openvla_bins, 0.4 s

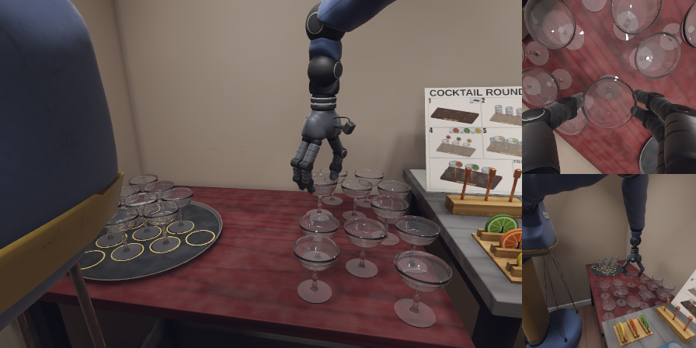R 153 12 787, 3 94 34, -79 23 -57, 80, tips 0 -53 176, 15 49 178, -15 50 178. Camera 446, -3 -94 -34

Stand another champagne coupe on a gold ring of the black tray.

60 127 126 126 83 112 109 128 128 128 128 128 128 128 128 128
